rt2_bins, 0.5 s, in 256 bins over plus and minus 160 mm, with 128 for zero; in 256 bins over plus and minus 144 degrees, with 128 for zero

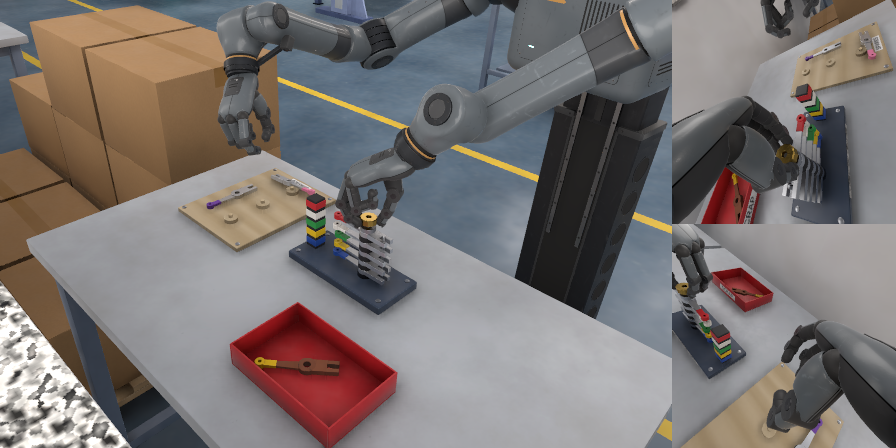R 637 -274 160, -22 24 -94, 86 50 -7, 22, tips 17 20 107, 26 73 109, 6 44 75, -13 40 67. L 603 -3 134, 0 -1 -100, -64 77 -1, 21, tips 17 -28 123, 25 -67 125, 6 -65 125, -13 -42 57. Base. Camera 1130 561 619, -53 -65 -55, -78 62 2

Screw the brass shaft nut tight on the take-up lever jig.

0 128 128 128 128 128 128 197 128 128 128 128 128 128 128 128 128 128 128 128 129 129 128 128 127 111 239 128 128 128 128 128 128 128 128 128 128 128 128 128 128 128
